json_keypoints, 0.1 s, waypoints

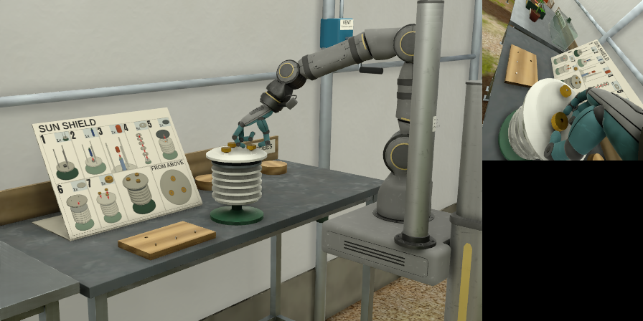R 398 193 1028, -1 -1 -100, 68 73 -2, 19, tips 14 17 90, 14 62 92, 5 36 62. Base. Camera -687 1350 1355, 68 -70 -22, -72 -70 0
{"arm": {"points": [399.0, 194.6, 1147.7, 384.0, 179.0, 1028.0, 411.0, 207.9, 1027.4], "thumb": [13.8, 16.9, 90.3], "index": [13.6, 61.6, 91.9], "middle": [5.0, 36.4, 61.9]}, "base": [0.0, 0.0, 0.000]}

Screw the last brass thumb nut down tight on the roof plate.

{"arm": {"points": [398.6, 196.4, 1148.4, 394.2, 176.2, 1028.6, 402.8, 214.9, 1028.3], "thumb": [13.7, 16.9, 90.2], "index": [13.5, 61.7, 91.8], "middle": [4.7, 36.4, 62.0]}, "base": [0.5, -0.7, 0.000]}
